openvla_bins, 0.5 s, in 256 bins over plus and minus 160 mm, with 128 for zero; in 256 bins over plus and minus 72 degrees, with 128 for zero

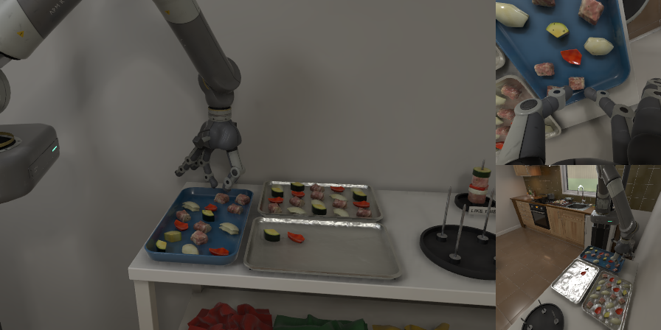R -74 45 1113, -2 93 37, -83 -22 52, 20, tips 0 -23 175, 30 120 161, 0 21 178, -30 120 161. Base. Camera 491, -1 -94 -35

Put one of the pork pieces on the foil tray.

128 148 134 129 126 128 65 128 122 128 128 127 129 128 134 128 128 128 128 128 128 128
